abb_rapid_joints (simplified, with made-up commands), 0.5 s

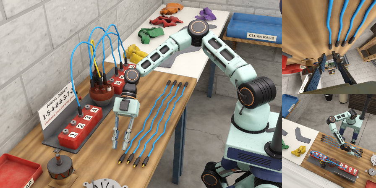R joints -142 -67 -110 103 -16 40 103, 489 282 60, -12 76 -64, -99 -15 0, 26. Torso joints 311. Base. Camera 52 1094 924, 32 -76 -56, -93 -38 -2
MoveAbsJ [-141.5,-67.2,-109.6,102.7,-16.3,39.8,102.8], v10, fine, tool0;
g_MoveTo 26.4;
Set_torso [311.2];
Set_base [0.0,0.0,0.0];

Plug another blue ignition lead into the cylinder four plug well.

MoveAbsJ [-140.1,-64.1,-111.3,110.7,-15.4,28.1,107.5], v80, fine, tool0;
g_MoveTo 22.4;
